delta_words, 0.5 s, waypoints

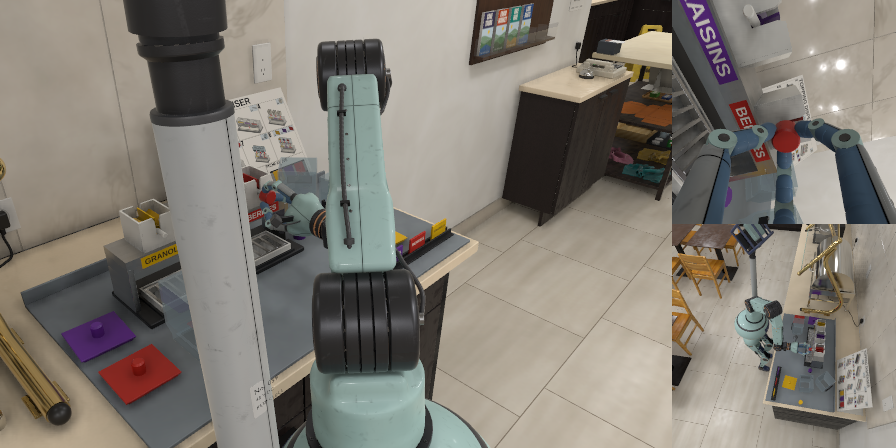R -140 528 1066, -74 -2 67, 48 -71 52, 24, tips 0 -18 146, 19 11 146, -18 11 145. Base. Camera 698, 1 49 87, 100 -1 0

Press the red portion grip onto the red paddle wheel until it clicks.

R left 10 away 9 tipright 1 close 15t500528483i466479473m533483476 B500500500
